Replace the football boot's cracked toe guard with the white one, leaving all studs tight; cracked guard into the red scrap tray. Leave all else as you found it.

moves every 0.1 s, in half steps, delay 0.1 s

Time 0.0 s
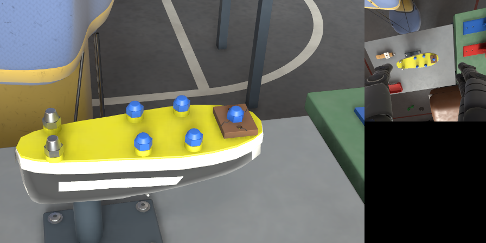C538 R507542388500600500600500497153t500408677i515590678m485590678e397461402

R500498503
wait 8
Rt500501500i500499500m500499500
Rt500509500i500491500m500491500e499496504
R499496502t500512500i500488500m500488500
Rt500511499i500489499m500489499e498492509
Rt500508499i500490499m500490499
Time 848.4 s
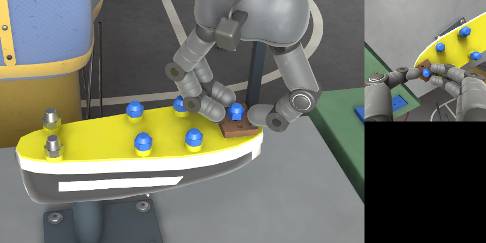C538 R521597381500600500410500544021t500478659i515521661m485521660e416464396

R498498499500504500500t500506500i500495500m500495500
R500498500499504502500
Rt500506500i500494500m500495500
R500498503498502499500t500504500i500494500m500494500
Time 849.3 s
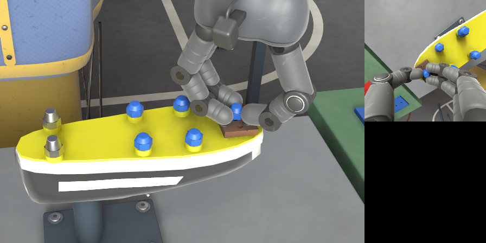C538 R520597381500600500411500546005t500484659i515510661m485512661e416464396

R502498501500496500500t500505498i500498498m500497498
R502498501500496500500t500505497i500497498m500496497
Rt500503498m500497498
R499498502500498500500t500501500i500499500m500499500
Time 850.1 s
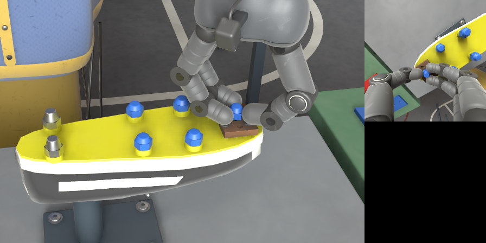C538 R521597380500600500410500544007t500483658i515511660m485513661e417464396

Ri500508500m500509500
Rm500508499
Rm500504499
Rm500500499
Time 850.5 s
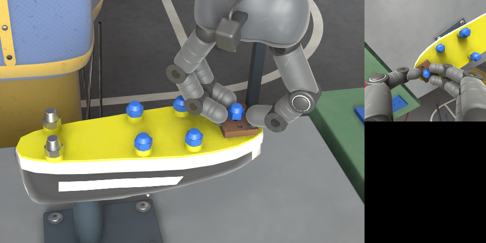C538 R520597380500600500410500544020t500479658i515520660m485522660e417464396

Rm500499500
Rm500499500
R500496503500502500500
R500496503500506500500t500504500i500496500m500496500
R500498503t500505500i500495500m500495500
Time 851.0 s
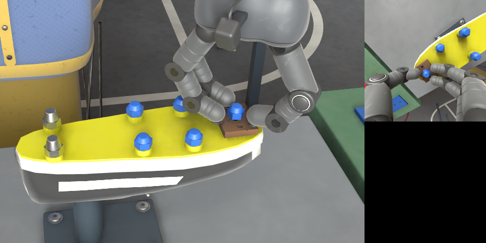C538 R521597380500600500411500545020t500478658i515520660m485521660e417464396

Ri500495500
Rt500503500i500495500m500495500
Rt500503501i500495500m500495501
Rt500503500i500495500m500495500
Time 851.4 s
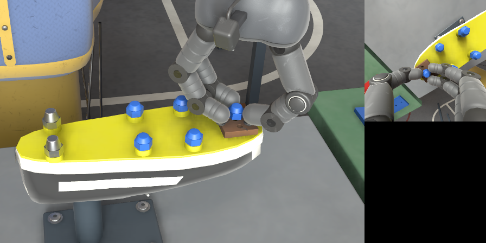C538 R521597381500600500411500546008t500484659i515514660m485515660e417464396

Rt500499500i500495500m500495500
Ri500499500m500494500
hold
R500498503500498500500t500502499i500498499m500499499
R502498501500496500500t500504498i500497498m500499497
R502498501500496500500m500499498
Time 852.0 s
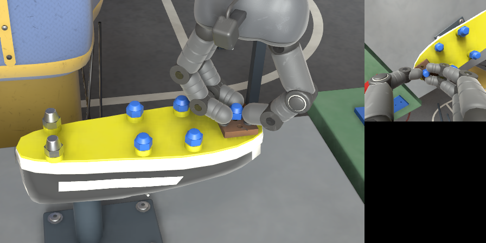C538 R520597381500600500411500545005t500483658i515511661m485511661e417464396

Rt500501500i500499500m500499500
Rt500497500i500501500m500500501
Rt500496501i500503501m500501501
Rt500495500i500504500m500503500
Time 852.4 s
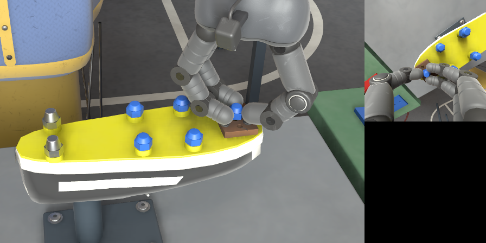C538 R521597381500600500410500544005t500484658i515511661m485512661e417464396

Rt500495500i500505500m500504500
Rt500496500i500509499m500510499
Rt500499500i500507499
Ri500504499m500505499
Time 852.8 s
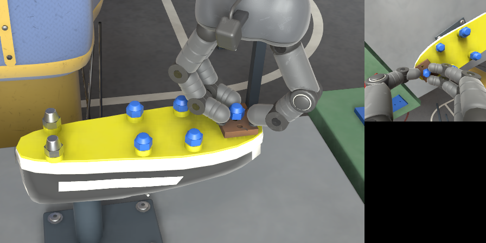C538 R521597381500600500410500544019t500478658i515519660m485518661e417464396

Ri500501500m500501500
Rm500499500
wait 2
R499500502498504499500t500504500i500496500m500496500
Rt500505500i500495500m500495500
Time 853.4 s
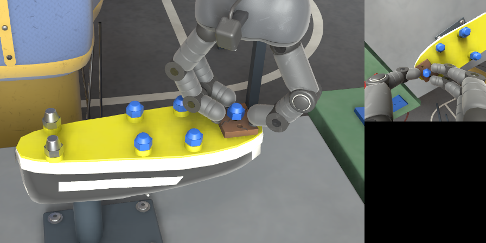C538 R521597381500600500410500544020t500478658i515521660m485521660e417464396

Ri500495500m500495500
Rt500503500i500495500m500495500
Rt500503500i500495500m500495500
Rt500503500i500495500m500495500
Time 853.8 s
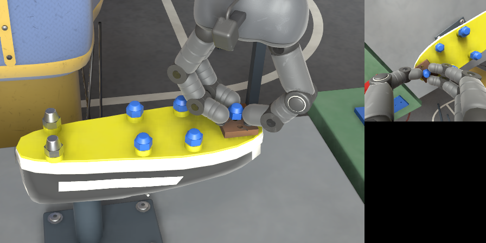C538 R521597381500600500411501545009t500483659i515515660m485515660e416464396

Rt500498500i500495500m500495500
Rt500498500i500495500m500494500
Rt500500499i500500499m500499499
R500498503500496500500t500503499i500499499m500498498
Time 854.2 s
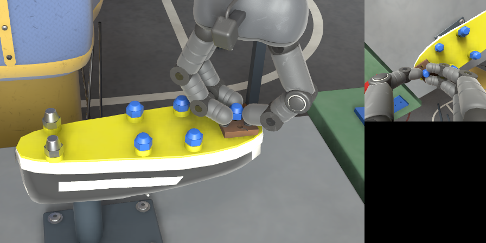C538 R520597381500600500411500545006t500482659i515510661m485511661e416464396

Rt500505498i500498498m500497497
R502498501500496500500m500497498
Rt500500499i500499500m500499500
Rt500497500i500501500m500501500
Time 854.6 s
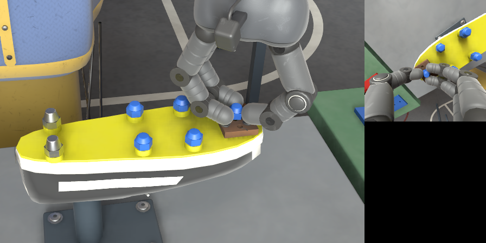C538 R521597381500600500410500543004t500484658i515511660m485511660e416464396

Rt500496500i500503500m500503500
R499498502t500495500i500504500m500504500
Rt500495500i500505500m500505500
Ri500508500m500509500
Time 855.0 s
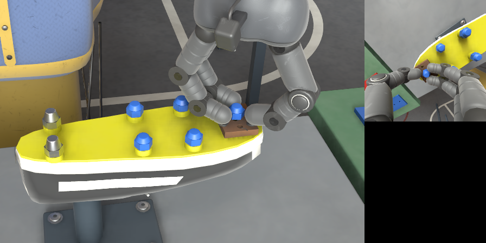C538 R521597381500600500410500543012t500480658i515514660m485514660e416464396

Rt500499500i500506500m500507500
Rm500504500
R500498503
Rm500499500
hold
R500498503500504500500
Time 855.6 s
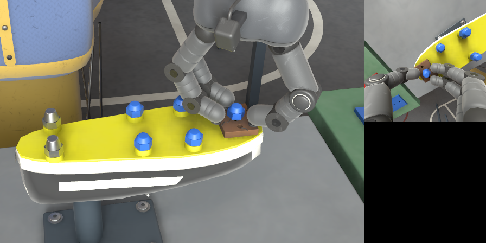C538 R521597381500600500410500543021t500478658i515520660m485521660e416464396

R500498503500506500500t500504501i500496500m500496500
Rt500505501i500495500m500495500
R500496503500502500500i500495500m500495500
Rt500504500i500495500m500495500
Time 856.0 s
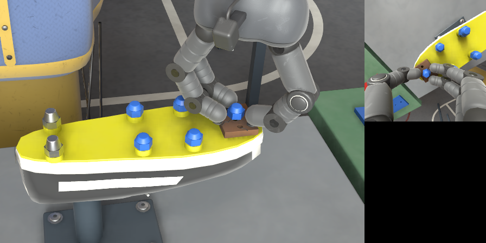C538 R521597381500600500411500545015t500481659i515518660m485518660e416464396

Rt500504500i500495500m500495500
Ri500495500m500495500
Rt500499500i500499500m500495500
Rt500498499m500495500
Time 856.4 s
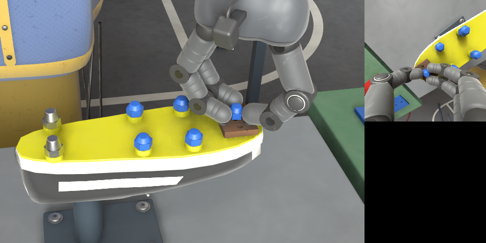C538 R521597381500600500411500546005t500484659i515513661m485511661e416464396

R499498502499498502500t500502498i500498499m500499499
R500498500499496502500t500505497i500497498m500499498
R502498501500496500500t500505498i500496498m500499498
R500498503500496500500t500503499i500498499e502498504
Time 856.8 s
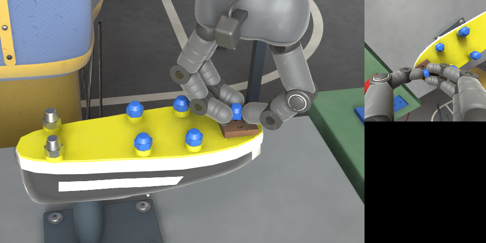C538 R521597381500600500410500544004t500485658i515512660m485511660e417464396

R499498502t500499500i500499500m500499500
R499498502500498500500t500498500i500501500m500500501
Rt500497500i500503500m500502500
Rt500496500i500504500m500504500
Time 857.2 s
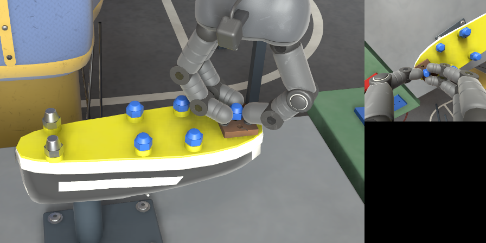C538 R521597381500600500409500543006t500484658i515513660m485511661e417463397

Rt500495500i500505500m500505500
Rt500496500i500507500m500510500
Ri500505500
Rm500505500
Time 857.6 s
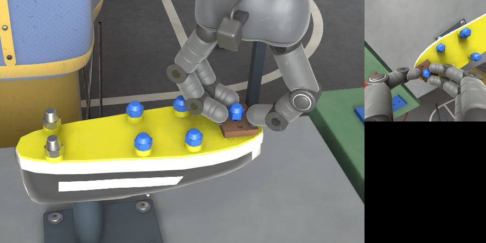C538 R521597381500600500409500543019t500478658i515520660m485520660e417463397

Rm500501500
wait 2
R500498503500504500500m500499500
R500498503500508500500t500505500i500496500m500496500
Ri500495500m500495500
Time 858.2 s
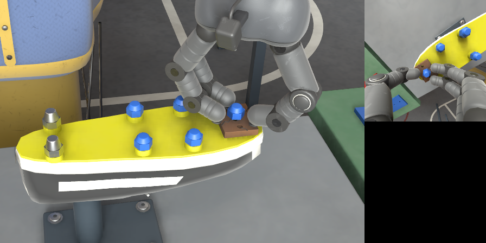C538 R521597381500600500410500544020t500478658i515521660m485521660e417463397

R499498502500504500500i500495500m500495500
Rt500503500i500495500m500495500
Rt500503500i500495500m500495500
Rt500503500i500495500m500495500
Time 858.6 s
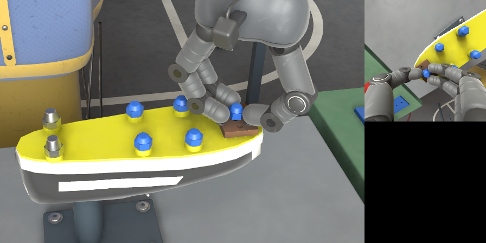C538 R521597381500600500412500547008t500484659i515514660m485514660e417464396

Rt500499500i500495500m500495500
Rt500498500i500495500m500500499
R500498503498496499500t500501499i500499499m500499499
R500498503498494499500t500504498i500499498m500498498
R500498503500494500500i500498498m500497498
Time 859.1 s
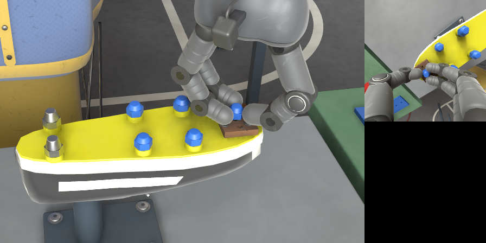C538 R520597381500600500411500546006t500483659i515510661m485512660e416464396

Rt500502499i500498499m500498499
R500498503500498500500t500501500i500499500m500499500
R500496503500498500500t500498500i500501500m500501500
Rt500497500i500502500m500503500
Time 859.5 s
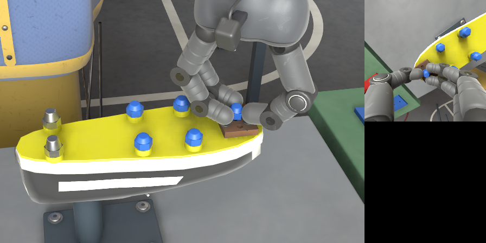C538 R521597381500600500410500543005t500484658i515511660m485512660e417463397

Rt500495500i500504500m500504500
Rt500495500i500505500m500505500
Ri500510500m500507500
Ri500507500m500505500
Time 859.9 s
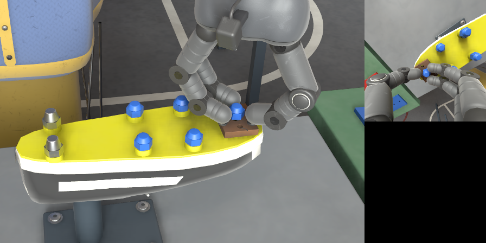C538 R521597381500600500410500543013t500480658i515515660m485516660e417463397

Ri500504500
hold
hold
R499500502500504500500
R497500500500508500500t500505501i500495500m500496500
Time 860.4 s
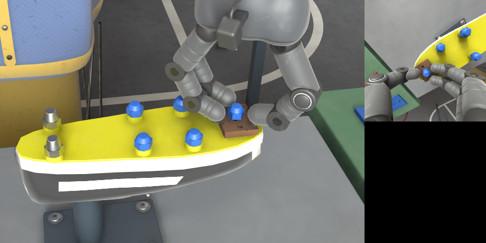C538 R521597381500600500410500543021t500478658i515521660m485520660e417463397

Rt500506501m500495500
Ri500495500m500495500
R500498503500502500500t500504500i500495500m500495500
Rt500500499i500495500m500495500
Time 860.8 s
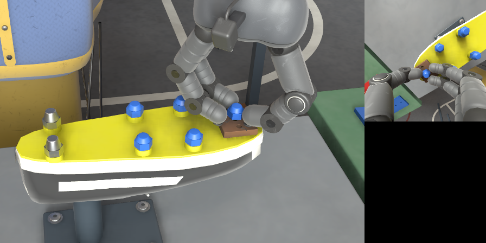C538 R520597380500600500411500546010t500483659i515516660m485516660e416464396

Rt500498500i500495500m500495500
Ri500494500m500500499
Ri500495500
R502498501500498500500t500502499i500499499m500498499
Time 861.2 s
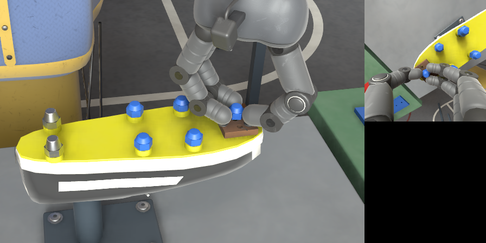C538 R520597381500600500412500547007t500482659i515511661m485512660e416464396

R502498501500494500500t500504498i500499498m500496499
R502498501500494500500t500505498i500499498m500495499
R500498503500496500500t500503499i500499499m500497499
Rt500500499i500502499m500500499
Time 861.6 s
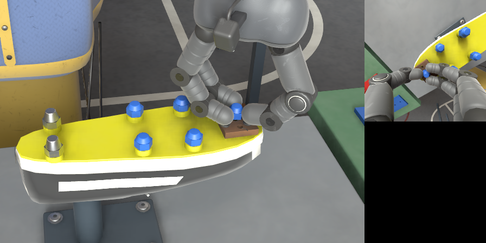C538 R520597381500600500410500544005t500484658i515510660m485512660e416464396

R499498502500498500500t500496500i500507500m500505500
Rt500494500i500509500m500508500
Ri500508501m500508501
hold
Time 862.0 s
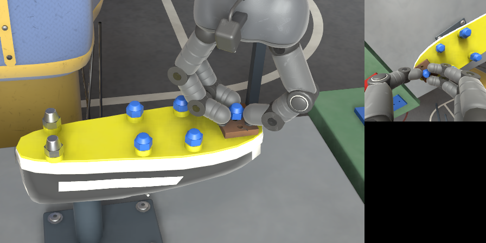C538 R520597381500600500410500543015t500480658i515517660m485517660e416464396

Rm500502500
Ri500501500
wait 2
R500498503
hold
R502498501497504500500
R502496501497508500500t500504501i500496500m500496500
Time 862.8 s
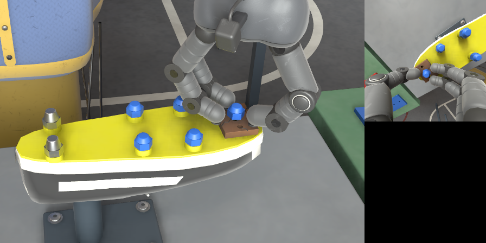C538 R520597381500600500410500543020t500478658i515520660m485520660e417464396

R502496504500506500500t500505501i500495500m500495500
Rt500505500i500495500m500495500
Rt500504500i500495500m500495500
R499498502t500503500i500495500m500495500
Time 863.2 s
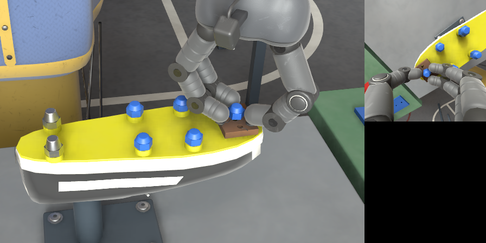C538 R521597381500600500411500546011t500482659i515516660m485516660e417464396

Rt500503500i500495500m500495500
Rt500499500i500495500m500495500
Ri500500499m500494500
R500498503500498500500t500501499i500499499m500499499
R502498501500496500500t500504498i500498498m500499498
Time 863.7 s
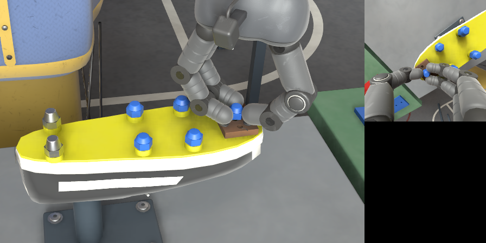C538 R521597381500600500411500546005t500484659i515511661m485511661e417464396

R502498501500496500500t500506497i500496498m500498497
R500498503500496500500t500503498i500497498m500498498
R500498503500496500500t500499500i500499500m500499500
Rt500498501i500501501m500500501
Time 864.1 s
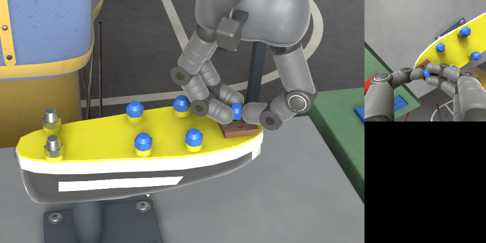C538 R521597381500600500410500543004t500485658i515511660m485512660e417464396

Rt500496501i500503501m500502501
Rt500496500i500504500m500503500
Rt500495500i500505500m500505500
Rt500496499i500508499m500510499
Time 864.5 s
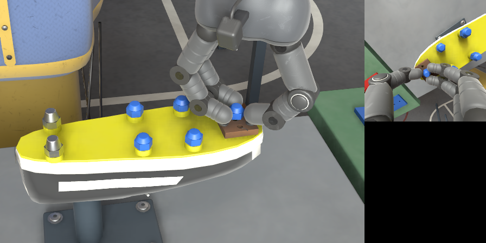C538 R521597381500600500410500543011t500481659i515515661m485514661e417464396

R499498502t500497500m500507499
Rt500499500i500503500
Rm500501500
Rm500499500
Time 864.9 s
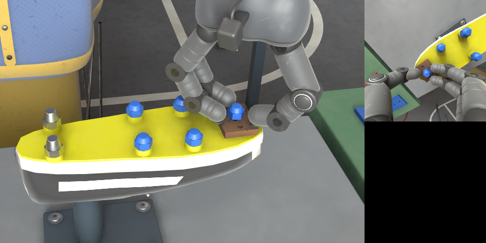C538 R521597381500600500410500543021t500478659i515521660m485521660e417464396

hold
R499498502500504500500
R496498502500506500500t500504500i500495500m500496500
Rt500505500m500495500
R499498502500502500500i500495500m500495500
Rt500504500i500495500m500495500
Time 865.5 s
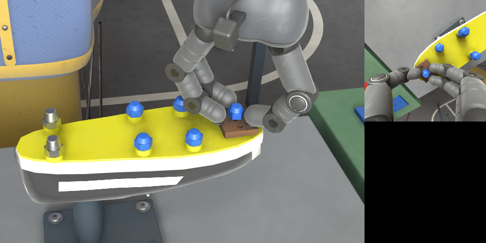C538 R520597381500600500411500545013t500482659i515517660m485517660e416464396

Rt500503500i500495500m500495500
R500498503t500500499i500495500m500495500
Rt500498500i500495500m500495500
Ri500495500m500494500
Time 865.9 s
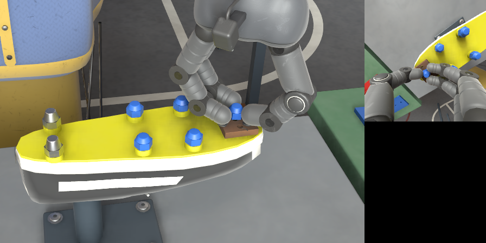C538 R520597381500600500411500546006t500483659i515511661m485513661e416464396

Rt500501500i500499499m500499499
R502498501498496499500t500503499i500499498m500499498
Rt500505498i500498498m500497498
R500498503500496500500t500503498m500497498
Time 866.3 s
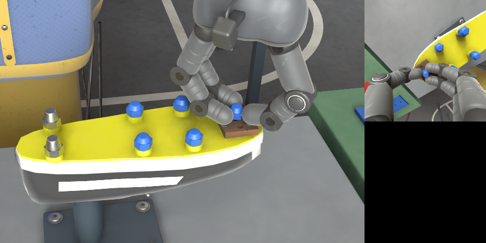C538 R520597381500600500411500545006t500483659i515510660m485512661e416464396

Rt500500499i500499500m500499500
Rt500498501i500501501m500501501
Rt500496501i500502501m500502501
Rt500495500i500504500m500504500
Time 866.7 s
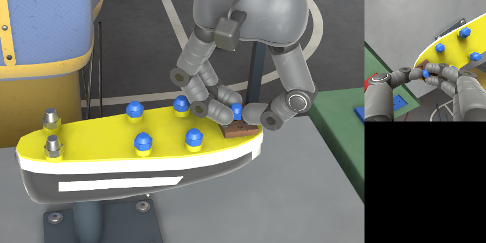C538 R520597381500600500410500543006t500483659i515510661m485512661e416464396

Rt500495500i500505500m500505500
Rt500496500i500511499m500510499
Rt500499500i500508499m500507499
Ri500505500m500504500
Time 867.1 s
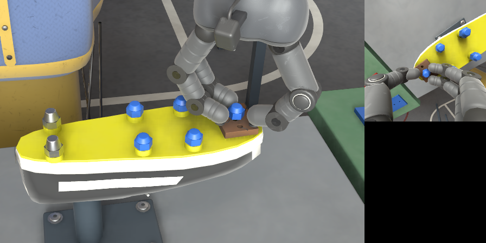C538 R520597381500600500410500543019t500477659i515518660m485519660e416464396

Rt500501500
hold
Rm500499500
R500498500500502500500
R500498500500506500500t500504500i500496500m500495500
Rt500505500i500495500m500495500
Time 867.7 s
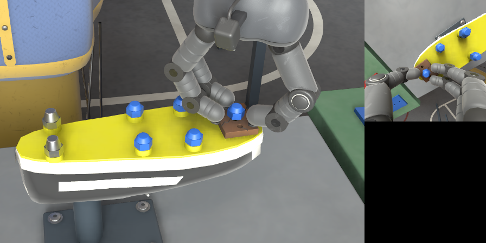C538 R520597381500600500410500544021t500478659i515521660m485521660e416464396

R500498503i500495500m500495500
Rt500503500i500495500m500495500
Rt500503500i500495500m500495500
Rt500503500i500495500m500495500
